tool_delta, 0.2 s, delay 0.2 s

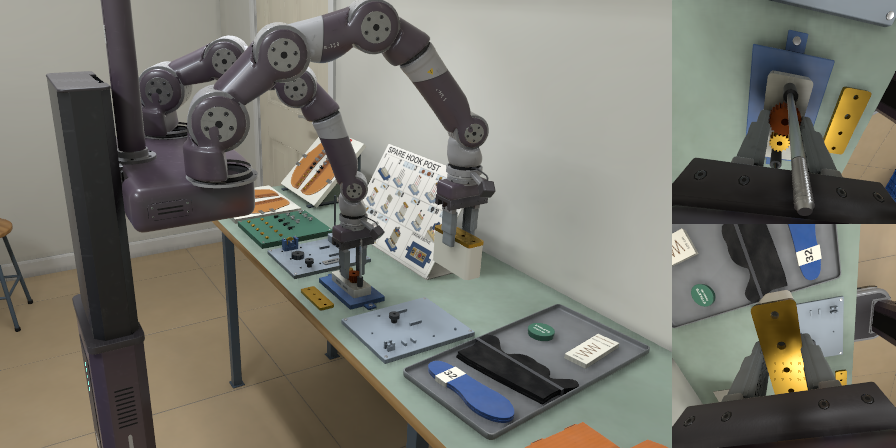R 252 483 1175, 0 100 1, -88 0 -48, 39. L 46 679 1426, 0 100 0, -88 0 -47, 34. Base. Camera 742, 0 36 93, 100 -1 0

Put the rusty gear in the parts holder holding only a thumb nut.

R500500497500500500461 L502537465500500500466 B500500500
